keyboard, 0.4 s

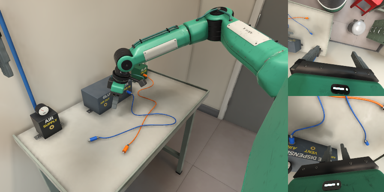R -113 465 634, -23 97 2, -7 1 -100, 30. L -288 153 257, 0 100 0, -56 0 -83, 110. Base. Camera 544, 1 56 83, 100 -3 0

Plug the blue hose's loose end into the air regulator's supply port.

R> a46 f8 s91 q21
